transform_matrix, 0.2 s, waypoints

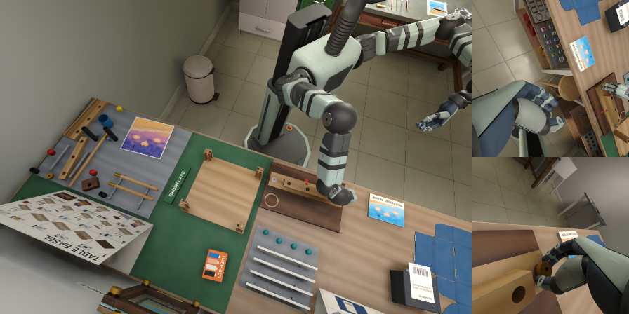R 510 -233 47, 0 0 -100, 40 92 0, 23, tips 11 21 104, 20 55 105, 6 56 105, -8 34 52. L 473 141 245, -32 -91 -27, -39 -14 91, 20, tips 12 -23 105, 18 -55 105, 4 -55 105, -10 -56 102. Base. Camera 439 -750 962, -33 26 -91, 57 82 3
right matrix: -0.917 0.399 0.003 0.510 0.399 0.917 -0.001 -0.233 -0.004 0.000 -1.000 0.047; gripper: 0.023; thumb: 0.011 0.021 0.104; index: 0.020 0.055 0.105; middle: 0.006 0.056 0.105; ring: -0.008 0.034 0.052
left matrix: 0.864 -0.391 -0.316 0.473 -0.395 -0.139 -0.908 0.141 0.311 0.910 -0.275 0.245; gripper: 0.020; thumb: 0.012 -0.023 0.105; index: 0.018 -0.055 0.105; middle: 0.004 -0.055 0.105; ring: -0.010 -0.056 0.102
base: 0.000 0.000 0.000

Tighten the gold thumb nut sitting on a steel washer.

right matrix: -0.995 0.104 0.003 0.512 0.104 0.995 0.000 -0.234 -0.003 0.000 -1.000 0.046; gripper: 0.024; thumb: 0.011 0.019 0.104; index: 0.020 0.056 0.105; middle: 0.006 0.057 0.105; ring: -0.008 0.034 0.053
left matrix: 0.865 -0.390 -0.316 0.474 -0.395 -0.140 -0.908 0.140 0.310 0.910 -0.275 0.244; gripper: 0.019; index: 0.018 -0.056 0.105; middle: 0.003 -0.055 0.105
base: 0.000 -0.001 0.000
